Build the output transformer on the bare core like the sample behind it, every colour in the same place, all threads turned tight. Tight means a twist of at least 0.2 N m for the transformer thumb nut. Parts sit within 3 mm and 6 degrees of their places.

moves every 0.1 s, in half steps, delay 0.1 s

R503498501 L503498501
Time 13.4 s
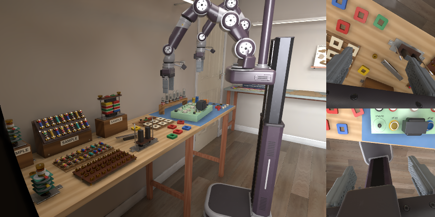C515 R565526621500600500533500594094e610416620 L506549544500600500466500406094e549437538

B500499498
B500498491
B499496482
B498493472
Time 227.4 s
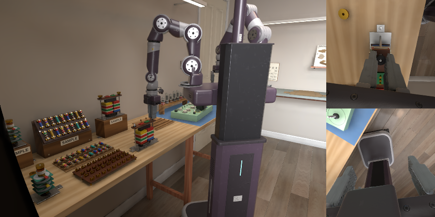C515 R597548606500600500599500516094e618439565 L483585529500600500569500428016e498459528

L502508499
L502508499
L503508501
L503508501
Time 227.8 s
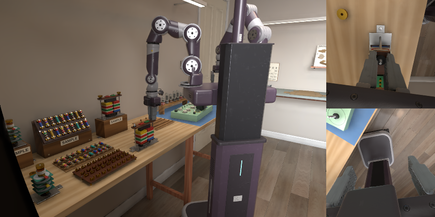C515 R597548606500600500599500516094e618439565 L483588529500600500569500428016e497461528

hold
hold
hold
L500500500500500500500
hold
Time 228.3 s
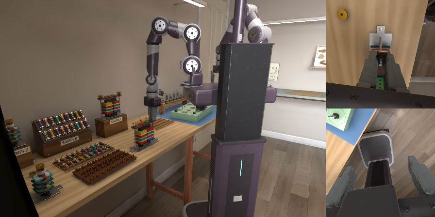C515 R597548606500600500599500516094e618439565 L483588529500600500569500428016e496462528

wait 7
L502498499500500500517
hold
hold
hold
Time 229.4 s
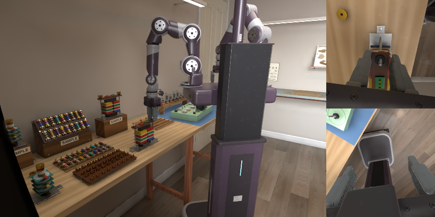C515 R597548606500600500599500516094e618439565 L483588529500600500569500428033e496462528

L500492500
L502478499
L501466502500496500500
L501462506500488500500
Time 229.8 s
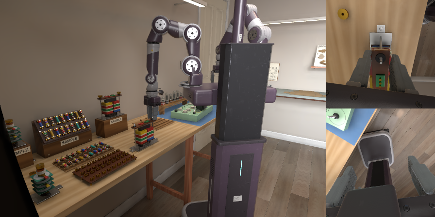C515 R597548606500600500599500516094e618439565 L483587529500600500569500428033e498460528

L497468513500480500500
L495484518500474500500
L491496522500468500500
L490502525502466499500
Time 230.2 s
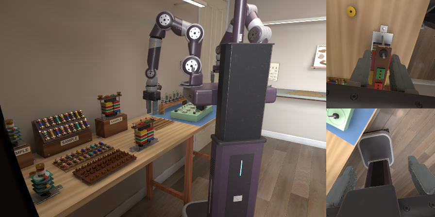C515 R597548606500600500599500516094e618439565 L482580532500600500579500438033e502455530

L490502525502464499500
L492500524500464500500
L492502524500464500500
L492506524501464502500
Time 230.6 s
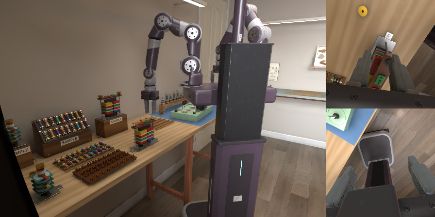C515 R597548606500600500599500516094e618439565 L479580537500600500592499462033e500456533

L492512524501464502500
L490520525500464500500
L492530524500464500500
L492538524501462502500
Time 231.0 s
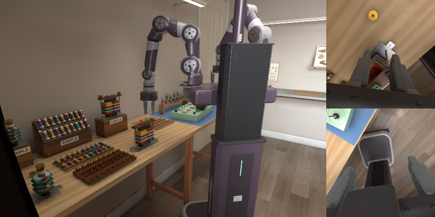C515 R597548606500600500599500516094e618439565 L477584543500600499599500489033e497459537

L492546524503462501508
L493552526502464499500
L492558524500464500500
L490560525501466502500
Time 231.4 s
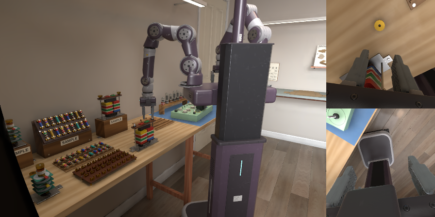C515 R597548606500600500599500516094e618439565 L475594549501600500598499517041e490468543

L490562525501470502500
L492568524501480502500
L493562521501488502500
L495542513
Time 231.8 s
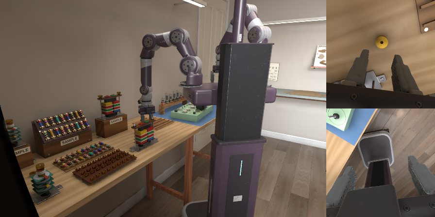C515 R597548606500600500599500516094e618439565 L473609554501600500592499538041e483482549

L498522505
L499508503
hold
L502498499
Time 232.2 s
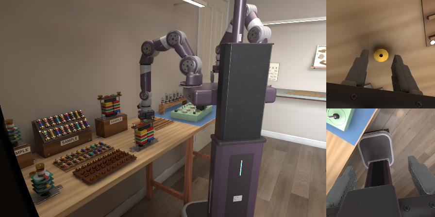C515 R597548606500600500599500516094e618439565 L472616556500600500591499540041e482489551

hold
hold
Re500502500 L500502500e476502514
Re500504500 L501508502498500501500e467506519
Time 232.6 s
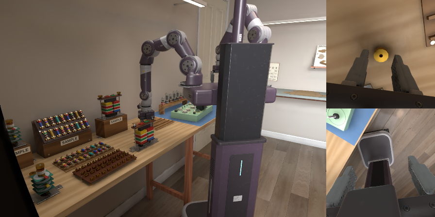C515 R597548606500600500599500516094e618439565 L472616556500600500591500540041e482489551

L503510501e483508511
L503508501e495508503
L502506499
L502506499
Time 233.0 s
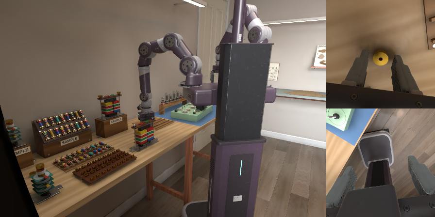C515 R597548606500600500599500516094e619440564 L472618557500600499592500540041e478491554

L502508499
L502506499
hold
hold
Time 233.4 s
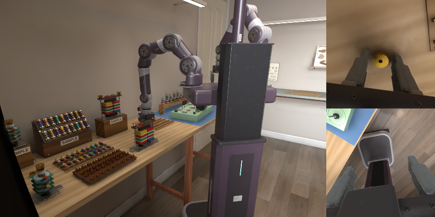C515 R597548606500600500599500516094e619440564 L472620557500600499592500540041e477492554

L502498499501500502473
hold
L502498499
hold
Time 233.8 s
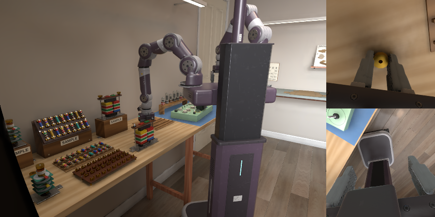C515 R597548606500600500599500516094e619440564 L472620557499600500592501540026e478492554

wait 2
L502484499
L504466498499500498500
L504444498e519450488
L502426499502500499500e535434480
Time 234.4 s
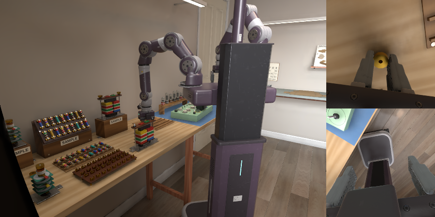C515 R597548606500600500599500516094e619440564 L472615557500600500592500540026e478489554

L504412498e547424477
L504402498
L504400498
L502402499
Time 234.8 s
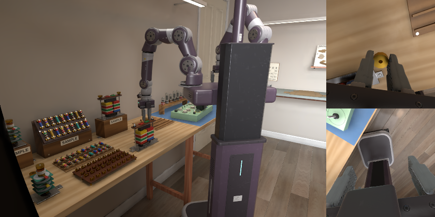C515 R597548606500600500599500516094e618440564 L472595557500600501592500540026e488472549

L500412500
L502426499
L502446499
L502466499
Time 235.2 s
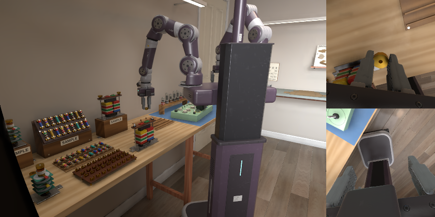C515 R597548606500600500599500516094e618440564 L472578557500600501592500540026e498457545

L502484499
hold
L500498500
hold
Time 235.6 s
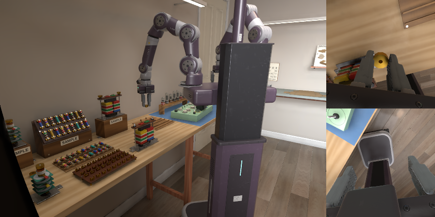C515 R597548606500600500599500516094e618440564 L472575557501600500592499540026e500454543

hold
hold
B498501500
B493505500
B487510500
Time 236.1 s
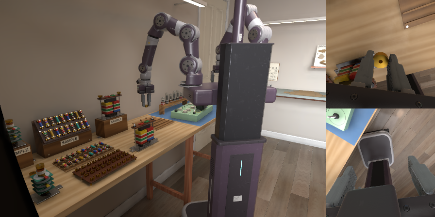C515 R597548606500600500599500516094e618440564 L472575557500600500592500540026e500454543

B479515500
B472520500
B466524500
B460528500
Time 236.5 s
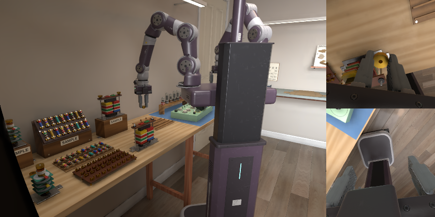C515 R592548597500600500599500516094e614439554 L467575548500600500592500540026e495454533

B455532500
B452535500
B449537500
B446538500
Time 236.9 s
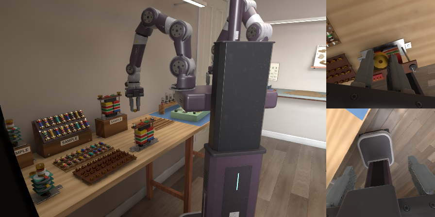C515 R582548575500600500599500516094e603440533 L457575526500600500592500540026e485454512

B444539500
B444540501
B445540501
B446539500
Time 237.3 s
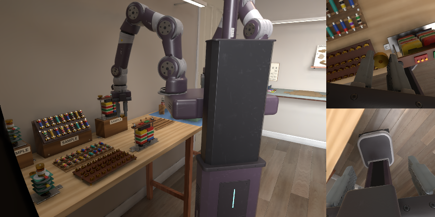C515 R568548548500600500599500516094e590440507 L444575499500600500591500540026e472454486

B448537500
B452534500
B456531500
B461528500
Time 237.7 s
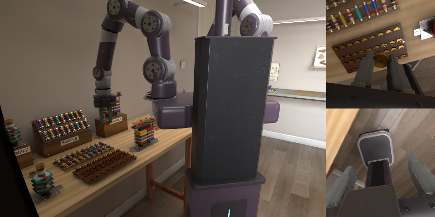C515 R556548523500600500599500516094e578440482 L431575473501600501591499540026e459454460

B466524500
B472520500
B479515500
B486510500
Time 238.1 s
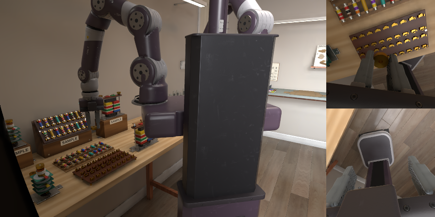C515 R547548506500600500599500516094e569440465 L423575456501600501591499540026e451454444

B494505500
hold
hold
hold
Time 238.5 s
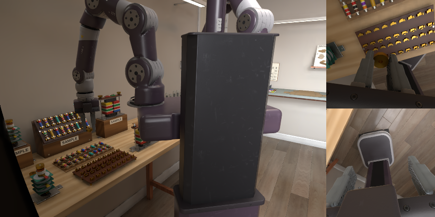C515 R545548502500600500599500516094e567440461 L421575452500600501591499540026e449454440

hold
hold
hold
hold
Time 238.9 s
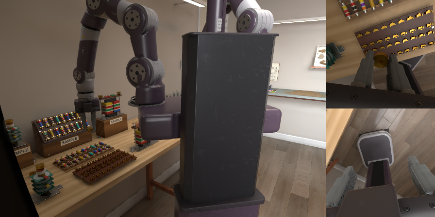C515 R545548503500600500599500516094e567440461 L421575453500600500591499540026e449454440

hold
L514498511500504500500
L529498526500508500500
L545498545501512502500
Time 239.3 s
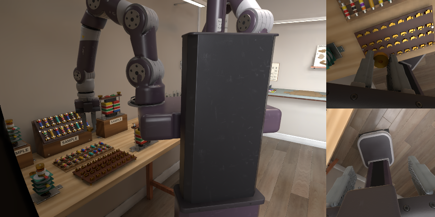C515 R545548503500600500599500516094e567440461 L422575454500600500592500539026e449454440

L561498559500514500500
L570500570500518500500
L578500575502520499500
L579500577504522498500
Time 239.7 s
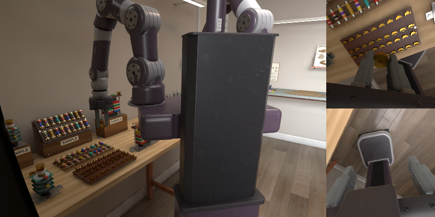C515 R545548502500600500599500516094e567440461 L433575467499600499596501529026e456454448

L579500577501522497500
L579500577501520497500
L576500576503520496500
L567500567503518496500
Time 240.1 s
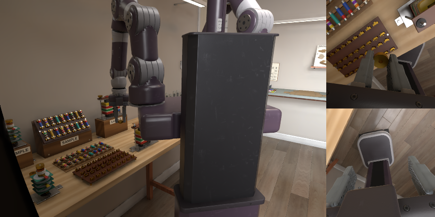C515 R546548503500600500599500516094e567440461 L448575482499600499599501515026e465454458

L554502556502514499500
L535510534502510499500
L518516513
L506512504
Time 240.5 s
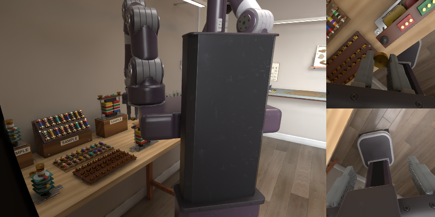C515 R546548503500600500599500516094e567440461 L462577496499600500600501502026e472457465

hold
hold
hold
L499500507
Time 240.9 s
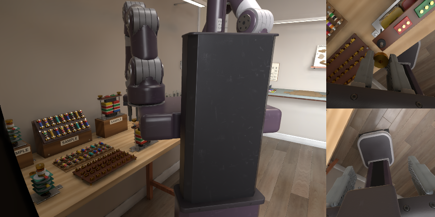C515 R546548503500600500599500516094e567440461 L463578497500600500600500502026e472458466

L499504516
L500504518
L500502513
L499500507
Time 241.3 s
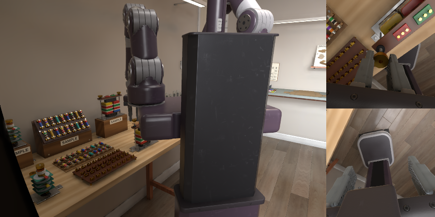C515 R546548503500600500599500516094e567440461 L462580500500600500600500502026e472460468

hold
hold
hold
L502498499
L502500499
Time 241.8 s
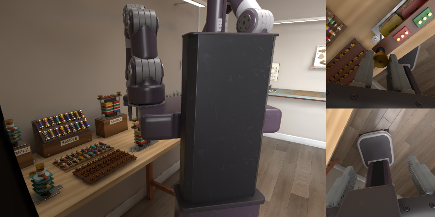C515 R546548503500600500599500516094e567440461 L462580501500600500600500502026e471460469

L502504499
L502508499
L502508499
L499508498
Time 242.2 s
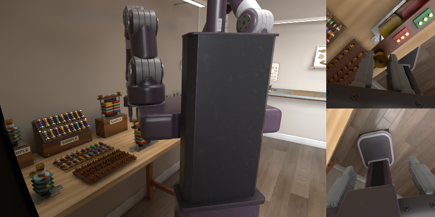C515 R546548503500600500599500516094e567440461 L462581501500600500600500502026e471461470

L499508498
L501508497
L502508499
L502508499
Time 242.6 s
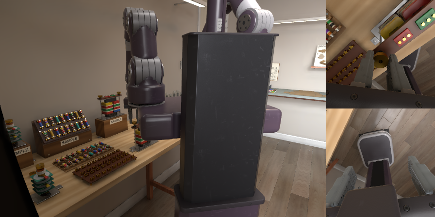C515 R546548503500600500599500516094e567440461 L462583501500600500600500502026e471463471

L501508497
L502506499
L502498499500500500500
hold
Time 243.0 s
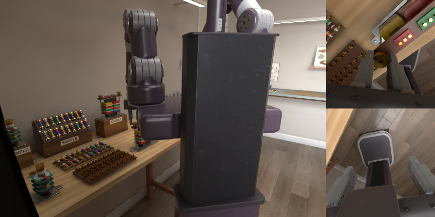C515 R546548502500600500599500516094e567440461 L462585501500600500600500502026e471464472

hold
hold
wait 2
L502498499500546500500
L502498499500592500500
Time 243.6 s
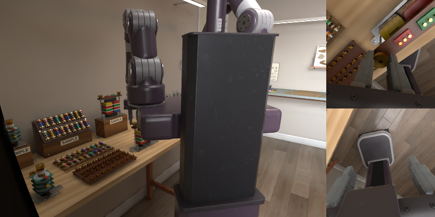C515 R546548503500600500599500516094e567440461 L462585501500600500600500502026e471464472

L502498499500606500500
L502498499500608500500
L502498499500608500500
L502498499500608500500
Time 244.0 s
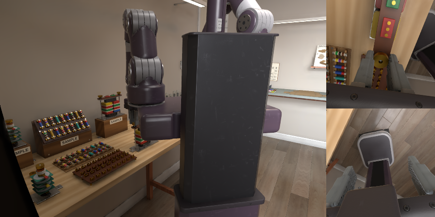C515 R546548503500600500599500516094e567440461 L462585501500600500574500433026e471464472

L502498499500608500500
L502498499500608500500
L502498499500608500500
L500498500500608500500
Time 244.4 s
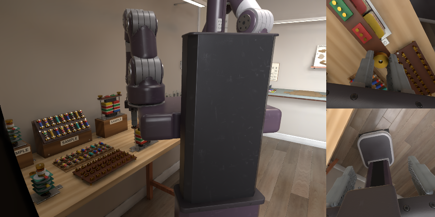C515 R545548503500600500599500516094e567440461 L462585501500600500512500401026e471464472

L500498500500608500500
L500498500500608500500
L500498500500608500500
L500498500500608500500
